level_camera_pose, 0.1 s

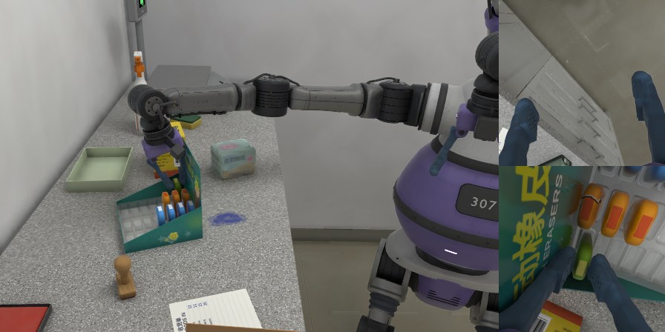R -165 528 911, 22 97 9, -91 24 -34, 16. L 399 367 673, 0 100 0, 92 0 -40, 100. Camera 607, 1 47 88, 100 -2 0
R459632478522597509409524466016 L600592418500600500592500460100

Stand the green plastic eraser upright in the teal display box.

R459632478522597509409524466029
